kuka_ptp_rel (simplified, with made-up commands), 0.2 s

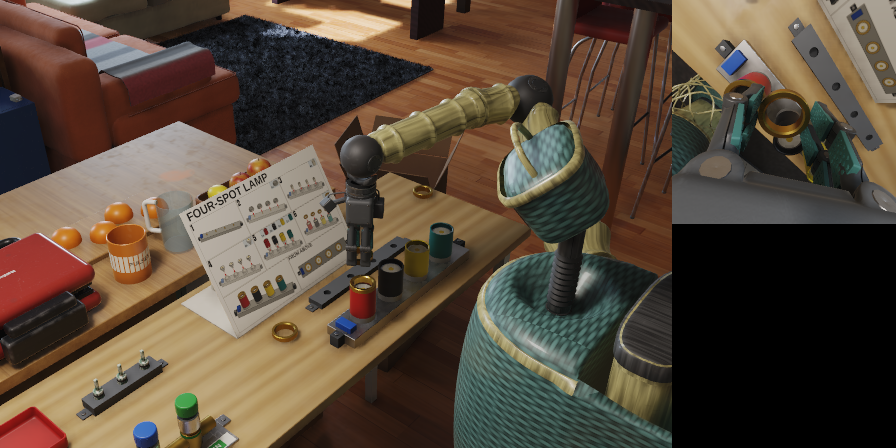R joints 123 42 81 124 -63 -88 46, 539 -79 166, 0 0 -100, 55 -84 0, 55. Torso joints 492. Base. Camera -328 1011 1120, 55 -64 -54, -76 -65 -1

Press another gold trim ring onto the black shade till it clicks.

PTP_REL {A1 0.00, A2 3.22, A3 -0.52, A4 1.47, A5 -0.70, A6 -0.67, A7 -1.58}
GRIP(45.7)
